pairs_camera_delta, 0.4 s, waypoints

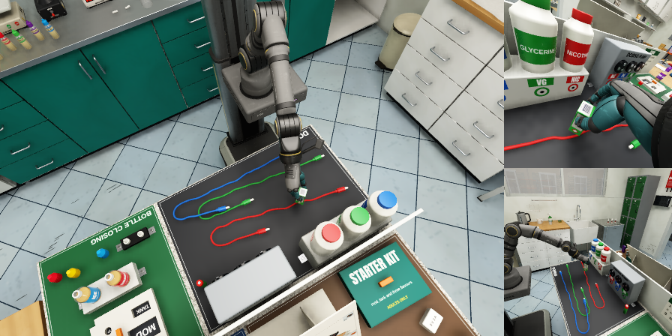R 154 75 838, 45 54 72, -37 84 -40, 11, tips 13 23 104, 13 58 105, 5 37 54. Base. Camera 899, -6 -45 -89

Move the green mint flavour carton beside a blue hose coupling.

position x=+28 y=-135 z=+56 rotation rx=+2.0 ry=+13.0 rz=+26.2 grip=-11 thumb thumb_x=+0 thumb_y=+6 thumb_z=-1 index index_x=+0 index_y=-5 index_z=-1 middle middle_x=+0 middle_y=+0 middle_z=+0 | base forward=+0 left=+0 turn_left=+0.0
